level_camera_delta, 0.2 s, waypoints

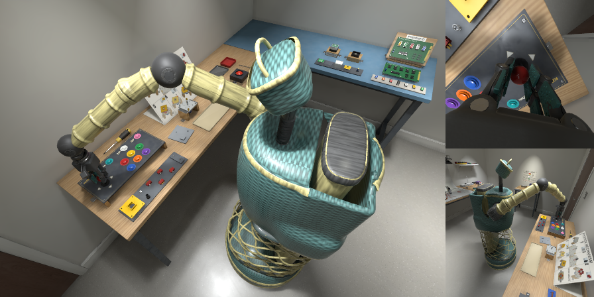R -614 872 535, 0 100 -1, -100 0 -3, 30. Base. Camera 980, -4 79 61, 100 5 0

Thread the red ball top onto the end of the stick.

R500495502501502499471 B500500500
